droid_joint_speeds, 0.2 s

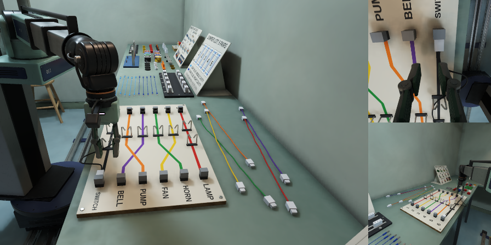R joints 47 89 140 140 -2 -86 -148, 559 -554 79, 1 -6 -100, -98 -19 0, 28. Torso joints 606. Camera 760 -1053 415, -2 90 -44, 100 4 4

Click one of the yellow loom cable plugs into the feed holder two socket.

[-0.39, 0.01, -0.030, -0.030, -0.02, -0.02, 0.39, 0.71, 0.000]
